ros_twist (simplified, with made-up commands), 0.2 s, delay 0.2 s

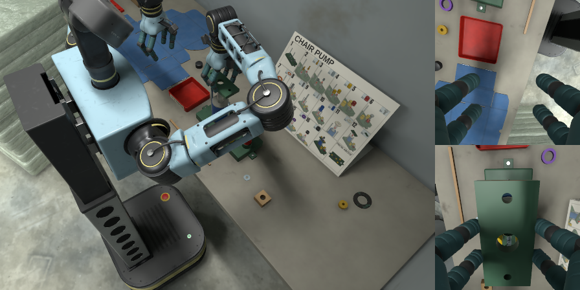R 388 1 224, -1 -1 -100, 100 8 -1, 50, tips 19 -33 131, 19 33 131, -19 33 131, -19 -33 131. L 271 181 280, 0 0 -100, -95 -31 0, 56, tips 19 36 131, 19 -36 131, -19 -36 131, -19 36 131. Base. Camera -36 -631 999, 30 46 -83, 84 -54 0

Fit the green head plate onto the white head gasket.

right_twist: {linear: {x: 0.000, y: 0.000, z: 0.000}, angular: {x: 0.00, y: 0.00, z: 0.00}}
right_gripper: {position: 0.035}
right_thumb: {thumb_x: 0.000, thumb_y: 0.000, thumb_z: 0.000}
right_index: {index_x: 0.000, index_y: 0.000, index_z: 0.000}
right_middle: {middle_x: 0.000, middle_y: 0.000, middle_z: 0.000}
right_ring: {ring_x: 0.000, ring_y: 0.000, ring_z: 0.000}
left_twist: {linear: {x: -0.002, y: 0.001, z: 0.002}, angular: {x: 0.00, y: 0.00, z: 0.00}}
left_gripper: {position: 0.057}
left_thumb: {thumb_x: 0.000, thumb_y: 0.000, thumb_z: 0.000}
left_index: {index_x: 0.000, index_y: 0.000, index_z: 0.000}
left_middle: {middle_x: 0.000, middle_y: 0.000, middle_z: 0.000}
left_ring: {ring_x: 0.000, ring_y: 0.000, ring_z: 0.000}
cmd_vel: {linear: {x: 0.000, y: 0.000}, angular: {z: 0.00}}
